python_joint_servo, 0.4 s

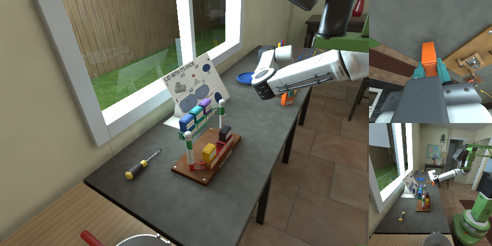R joints 0 58 77 77 -68 -83 -132, 689 -415 71, -14 -24 -96, 87 -50 0, 31. Torso joints 460. Base. Camera 342 707 622, 61 -58 -54, -73 -67 -10
arm.servo_j([0.006, 1.015, 1.342, 1.339, -1.188, -1.450, -2.301])
arm.gripper.move(0.031)
torso.move(0.460)
base.move(0.000, 0.000, 0.000)

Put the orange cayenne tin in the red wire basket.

arm.servo_j([-0.017, 1.041, 1.323, 1.388, -1.215, -1.503, -2.288])
arm.gripper.move(0.000)
